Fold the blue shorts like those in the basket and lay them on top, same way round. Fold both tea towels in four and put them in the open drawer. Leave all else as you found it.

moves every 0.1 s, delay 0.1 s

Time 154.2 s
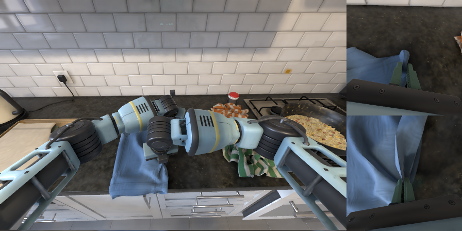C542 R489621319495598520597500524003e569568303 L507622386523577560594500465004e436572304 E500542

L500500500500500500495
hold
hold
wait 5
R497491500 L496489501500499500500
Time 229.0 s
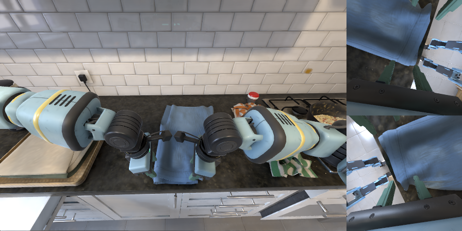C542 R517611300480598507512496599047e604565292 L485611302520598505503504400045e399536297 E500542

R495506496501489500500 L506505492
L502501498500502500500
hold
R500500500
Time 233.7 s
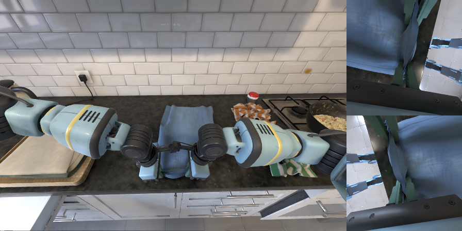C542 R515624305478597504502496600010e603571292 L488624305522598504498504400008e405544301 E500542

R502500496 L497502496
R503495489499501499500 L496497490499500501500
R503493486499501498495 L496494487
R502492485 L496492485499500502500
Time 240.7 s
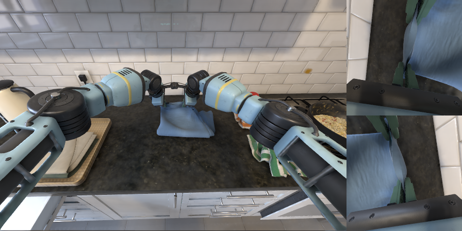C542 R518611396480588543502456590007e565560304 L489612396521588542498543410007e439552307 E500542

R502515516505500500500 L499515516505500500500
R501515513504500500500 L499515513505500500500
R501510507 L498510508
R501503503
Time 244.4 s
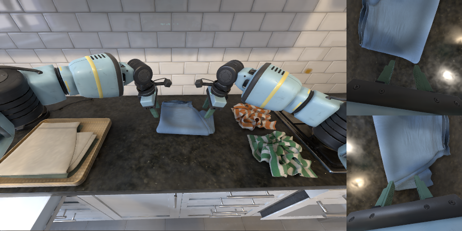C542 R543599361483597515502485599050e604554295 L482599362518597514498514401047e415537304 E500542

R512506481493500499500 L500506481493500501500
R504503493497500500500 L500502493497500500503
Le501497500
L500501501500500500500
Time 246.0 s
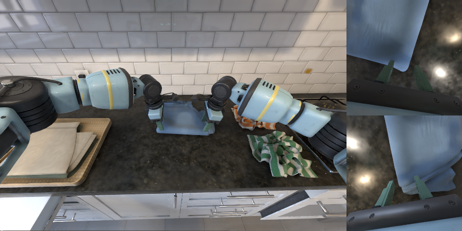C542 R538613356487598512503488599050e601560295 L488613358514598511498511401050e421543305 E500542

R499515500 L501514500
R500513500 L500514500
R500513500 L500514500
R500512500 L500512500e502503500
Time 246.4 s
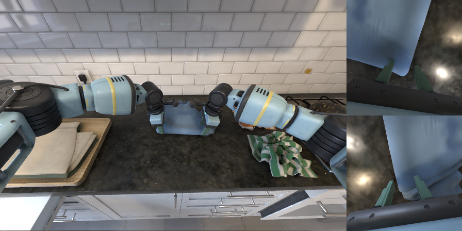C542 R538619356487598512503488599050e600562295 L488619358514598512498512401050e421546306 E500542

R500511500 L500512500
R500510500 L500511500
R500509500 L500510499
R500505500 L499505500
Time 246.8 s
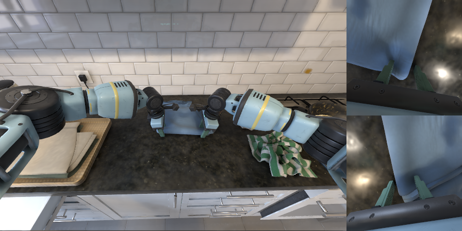C542 R538624356487598512503488599049e600565295 L488624358514598512498512401050e422548306 E500542

hold
hold
R500502500
R500502500500500500494 L500501500500500500494
R500502501 L500501501
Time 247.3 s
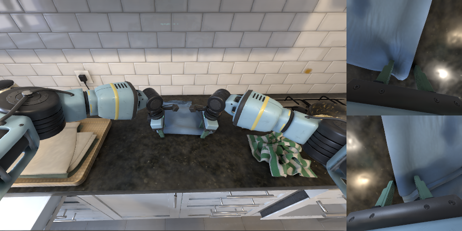C542 R538624356487598513503487599046e600565295 L488624358514598512498512401044e422548306 E500542

R500502502499500500493 L500501502500500500494
L500500503
R500502501500500500490 L500501502499499500492
R500503502 L500501502
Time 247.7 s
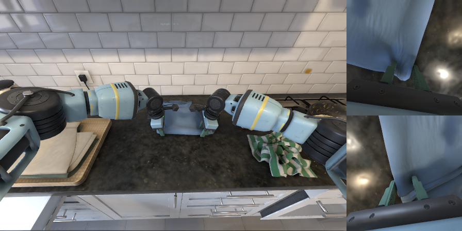C542 R538624357487598513503487599030e599565295 L488624359514598512498512401031e423549306 E500542

R501504502499500500497 L501501502500500500495
R501503502 L501501503
R500504502499500500492 L500502503500500500493
R501504502 L500502503
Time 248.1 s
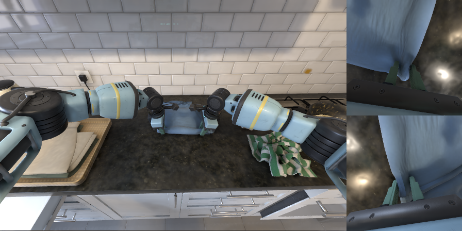C542 R538624358486598513502487599021e599565296 L488624360515598512498513401021e423549307 E500542

R501504503500500500493 L500502503499500500493
R501505503 L500502503
R501505503499500500493 L500503503500500501493
R501505503 L500503503
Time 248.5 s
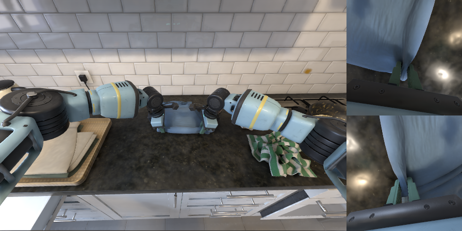C542 R538624359486598513502487599014e598565296 L488624361514598512498512401013e424549307 E500542

R502505503499500499493 L500504504500500500493
R502506503 L500504504
R502506504500500500494 L500506504499500500495
R502506504500500500494 L500506504499500501495
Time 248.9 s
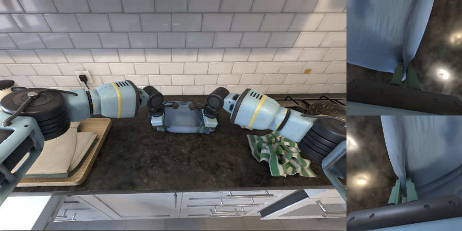C542 R538623360486598513502487599011e598565297 L489623362515598512498512401010e425550307 E500542

R502507504499501500494 L499506504500500501495
L499506504
hold
hold
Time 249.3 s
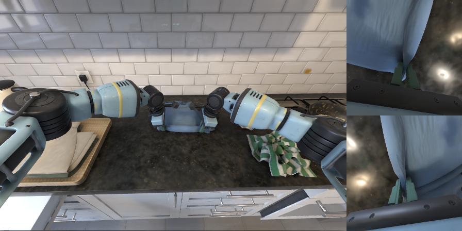C542 R538624360486598513502487599011e597565297 L489623363515598512498512401010e425550307 E500542

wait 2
R502501501500500499500 L499500501
R502494500 L498494500
R502488500 L498488498
R502483498 L499483495501500501500
R502479496 L499479493e493482498
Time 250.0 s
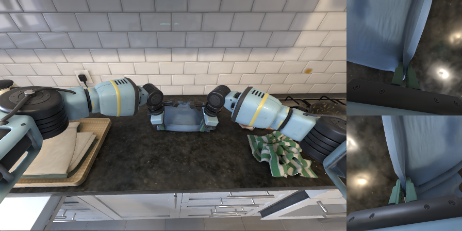C542 R538620359487598513502487599010e599563296 L488619361514598512498512401008e423546306 E500542

R502477495501500499500e507486499 L498477492501500500500
R502475493502500499500 L498475492502500500500
R502472492504500500500 L498472491503500500500
R502469489504500500500 L498469488504500500500
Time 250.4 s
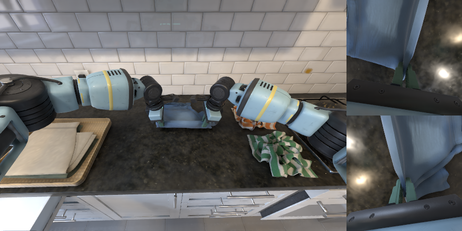C542 R539609357487598516502484599010e603557295 L488609358514598515498516401008e419538304 E500542

R501465486504500500500 L499465486505500500500
R501462485504500499500 L498463485505499500500e488474492
R501463483504500499500 L499463484504500500500e490473491
R501462482504500500500 L499462483504500501500
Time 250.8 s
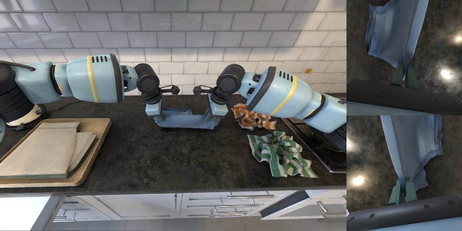C542 R539594351487597523502478597009e607550292 L488593352515596522498523403008e413528301 E500542

R501460482504500500500e510480493 L499460482504500501500
R501460481504500500500e509479493 L499460481504500500500
R501459480505500499500 L498459480505500500500
R501463480504500499500 L498462480505500500500
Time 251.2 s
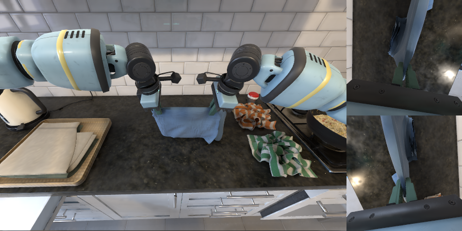C542 R538577343487595529502471596009e611542290 L488577344514595529498529404008e409518296 E500542

R501465482504500500500 L499465482504500500500
R501468484504500500500 L499469485503500500500
R502471486503500500500 L499471486503499501500e496481489
R502474487503500499500 L499473487503500501500
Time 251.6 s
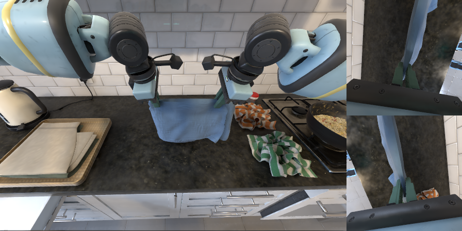C542 R538562335487593535502465594009e613536288 L487562336515593534498535406008e406510292 E500542

R501475488503501499500 L499475488503500500500
R501477489503501500500 L498478490503500500500
R501481491503500500500e501488496 L498482492503500500500
R501489495e501491497 L499489495
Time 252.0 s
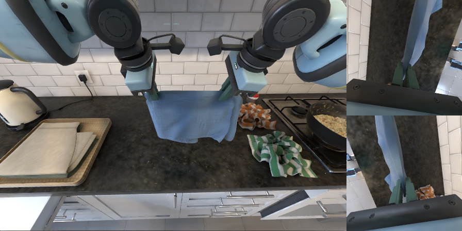C542 R538552330487591539502460592009e613531287 L487552331515591538498539408008e405505288 E500542

hold
hold
L499499501
hold
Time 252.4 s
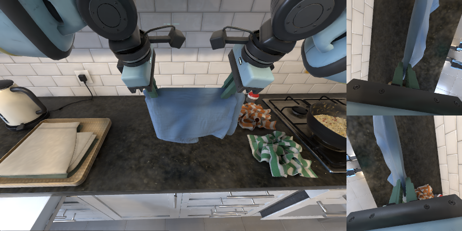C542 R538550329487591540502460592009e613530286 L487550330515591539498540408008e405505288 E500542

hold
hold
hold
hold
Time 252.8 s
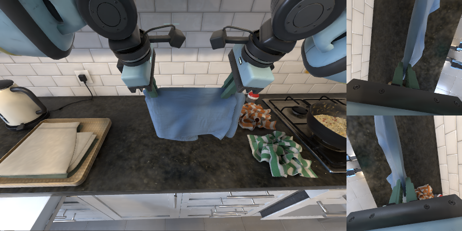C542 R538550329487591540502460591009e613530286 L487550330515591539498540408008e405505288 E500542

hold
hold
hold
hold
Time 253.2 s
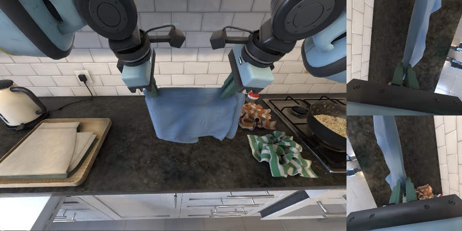C542 R538550329487591540502460591009e613530286 L487550330515591539498540408008e405505288 E500542

hold
hold
hold
hold
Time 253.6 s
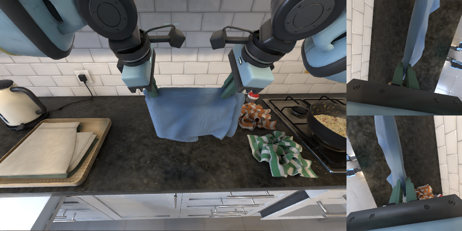C542 R538550329487591540502460591009e613530286 L487550330515591539498540408008e405505288 E500542

hold
hold
hold
hold
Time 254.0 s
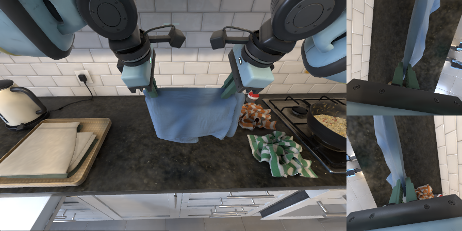C542 R538550329487591540502460591009e613530286 L487550330515591539498540408008e405505288 E500542

hold
hold
hold
hold
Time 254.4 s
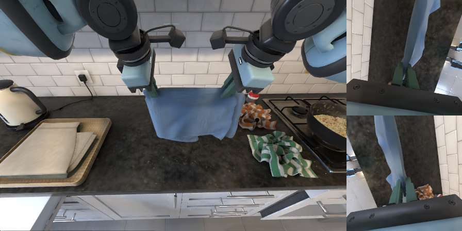C542 R538550329487591540502460592009e613530286 L487550330515591539498540408008e405505288 E500542

hold
hold
hold
hold
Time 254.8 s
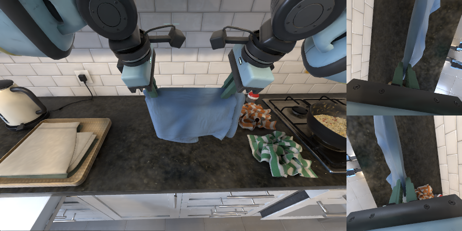C542 R538550329487591540502460592009e613530286 L487550330515591539498540408008e405505288 E500542

hold
hold
hold
hold
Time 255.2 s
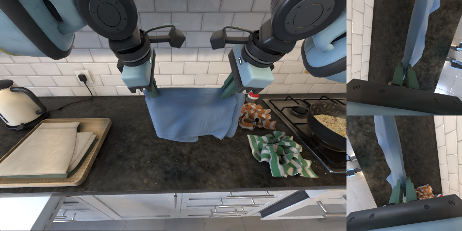C542 R538550329487591540502460592009e613530286 L487550330515591539498540408008e405505288 E500542

hold
hold
hold
hold
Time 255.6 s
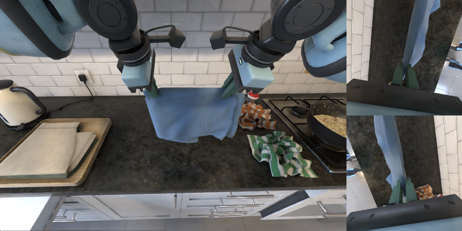C542 R538550329487591540502460592009e613530286 L487550330515591539498540408008e405505288 E500542

hold
B500501501
B500505503
B501511506
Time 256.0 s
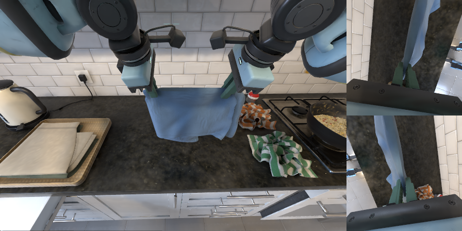C542 R538550329487591540502460592009e612530286 L487550330515591539498540408008e404505288 E500542

B501516508
B501520511
B501523513
R501499500 B501527515
